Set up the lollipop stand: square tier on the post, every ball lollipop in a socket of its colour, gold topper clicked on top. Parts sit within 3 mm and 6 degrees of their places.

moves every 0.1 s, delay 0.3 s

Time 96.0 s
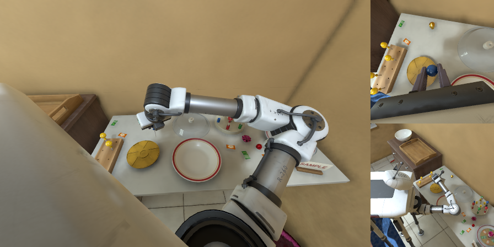C543 R472591345474584548589501545025e576555300 E534544

R549503530500521499500
R549503529500521499500
R548503529500521500500
R549503529500520500500
R549503529500520499500
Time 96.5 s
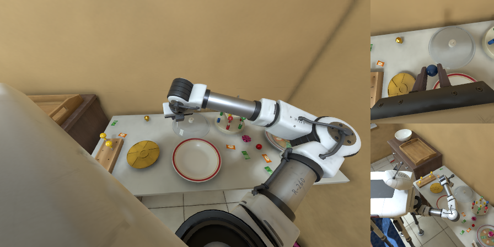C543 R494592359491585553599501515025e581555293 E534544

R549503528500521499500
R548503528500521499500
R548503528500521499500
R549505526499520499500
R548506524500520499500
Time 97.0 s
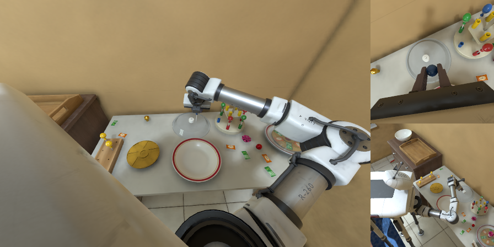C543 R519594373511585552598500479025e584554288 E534544

R546510520500520499500
R543512515500519499500
R534513509500515499500
R524512504500510500500
R512507501500505500500
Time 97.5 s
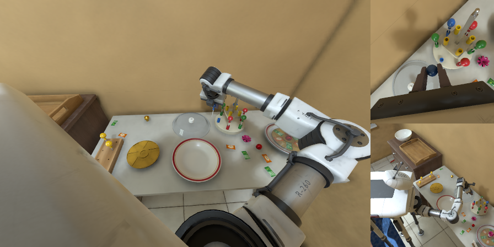C543 R546598386531585542582499443025e583555290 E534544

R504503500
hold
hold
hold
hold
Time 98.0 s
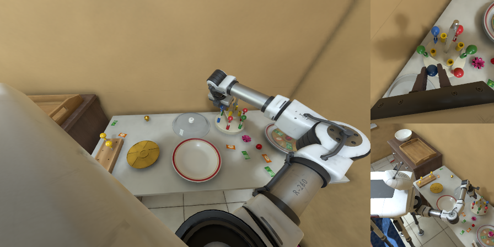C543 R554601387536585538574499433025e583556290 E534544

R499502501
R499504501501500500500
R499506501
R499506501
R499505501
R500505500
R500506499
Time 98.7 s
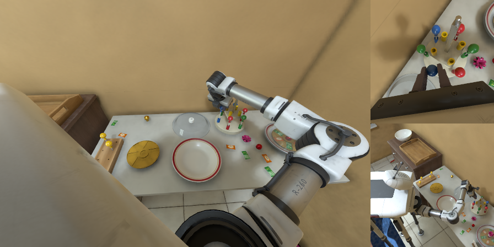C543 R554603388536585539575499433025e583557290 E534544

R500506499
R500506500
R500506500
R500506500
R500506500
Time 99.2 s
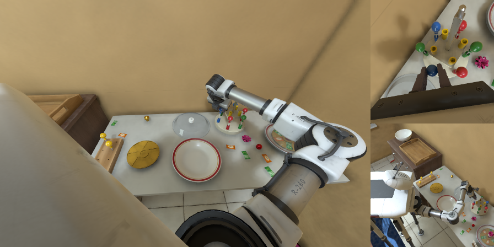C543 R554606388536585539575499433025e584558291 E534544

R500506500
R500505500
R500503500
hold
hold
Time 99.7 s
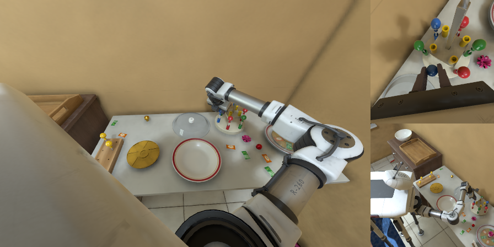C543 R554609388536585539574499433025e584559291 E534544

hold
R500500500500500500511
hold
hold
hold
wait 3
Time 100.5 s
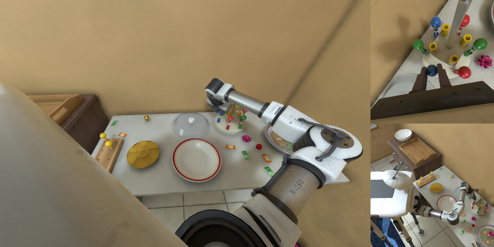C543 R554610388536585539575499433029e584560291 E534544

hold
R496494497500496500500e503501496
R490488493501492500500
R481484489501487500500
R472485487501484501500
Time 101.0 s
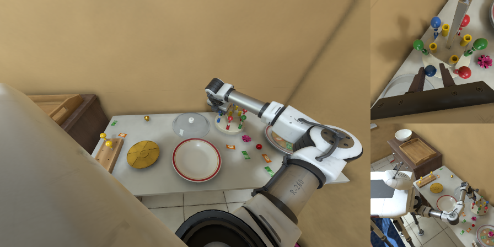C543 R554610388536585539575499433036e584560291 E534544

R464490485501481501500
R461494483501480501500
R458497483502480501500
R456498483502480501500
R455499483501480501500
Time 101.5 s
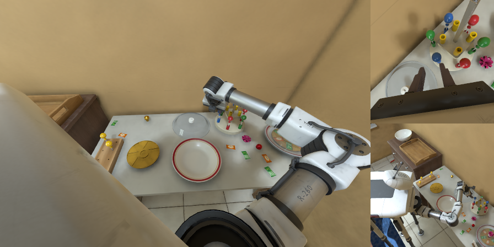C543 R541603382524584548589501455036e587559286 E534544

R454500482501480501500
R454501482501480501500
R454501482501480501500
R455500482501480501500
R454500482502480501500
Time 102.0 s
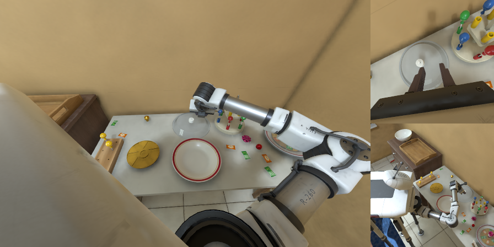C543 R519602373504583556599502488036e587561286 E534544

R455500481502480501500
R454500481501480501500
R454500481501480501500
R454501481501480501500
R455501480502480501500
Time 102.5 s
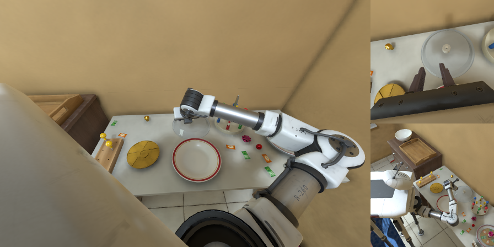C543 R496602364484581556597503523036e584563291 E534544

R455500480501480500500
R455500480501480501500
R455500480501480501500
R455501480502480501500
R455500480502480501500
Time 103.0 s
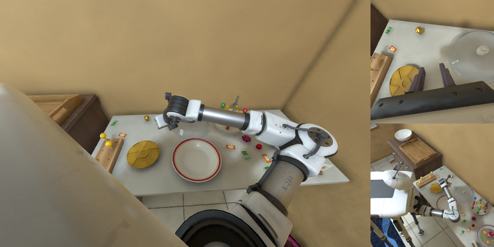C543 R475603355467580550585503552036e579564298 E534544

R455500479501480501500
R456500479501480501500
R456500479501480501500
R457500479502480501500
R458500480502481501500
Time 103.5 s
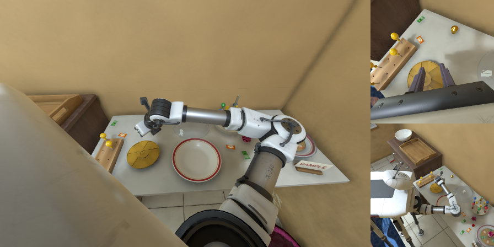C543 R452603346450578537562502578036e569566309 E534544

R461501481501483501500
R469500485501486500500
R479500489501490500500
R489500495
R496500498500498501500
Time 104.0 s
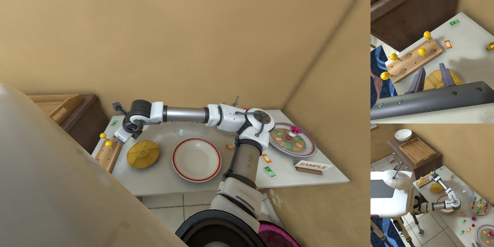C543 R430603336440577521533500594036e555568319 E534544

hold
hold
hold
R495505501
R488511503
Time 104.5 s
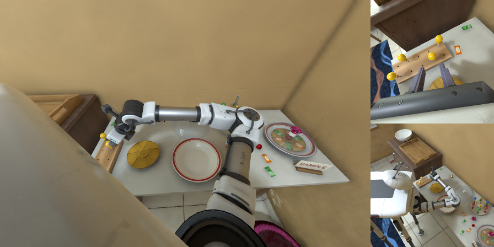C543 R424603333437576516524500597036e550569322 E534544

R481518505499500499500
R477520506
R478520505
R481517504
R485513503
